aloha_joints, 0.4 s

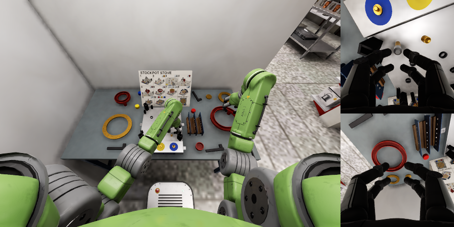R joints 19 -17 84 62 120 148 30, 507 -343 302, 26 -9 -96, 32 95 0, 30, tips 18 -23 146, 18 23 147, -18 23 147, -18 -23 147. L joints -28 -8 74 26 37 -112 -46, 480 -18 100, 0 0 -100, 35 94 0, 23, tips 18 19 147, 18 -20 146, -18 -14 145, -18 15 145. Torso joints 811. Base. Head 0 55. Camera 105 -2 827, 57 0 -82, 0 -100 0
[-0.493, -0.144, 1.300, 0.455, 0.644, -1.959, -0.799, 0.18, 0.018, 0.019, 0.147, 0.018, -0.020, 0.146, -0.018, -0.014, 0.145, -0.018, 0.015, 0.145, 0.327, -0.304, 1.461, 1.088, 2.093, 2.579, 0.527, 0.24, 0.018, -0.023, 0.146, 0.018, 0.023, 0.147, -0.018, 0.023, 0.147, -0.018, -0.023, 0.147, 0.811, 0.000, 0.000, 0.000, 0.001, 0.961]

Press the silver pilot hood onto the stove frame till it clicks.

[-0.492, -0.146, 1.323, 0.450, 0.657, -1.986, -0.786, 0.18, 0.018, 0.020, 0.147, 0.018, -0.019, 0.147, -0.018, -0.018, 0.146, -0.018, 0.020, 0.146, 0.327, -0.304, 1.461, 1.088, 2.093, 2.579, 0.527, 0.24, 0.018, -0.023, 0.147, 0.018, 0.023, 0.147, -0.018, 0.023, 0.147, -0.018, -0.023, 0.147, 0.811, 0.000, 0.000, 0.000, 0.001, 0.961]
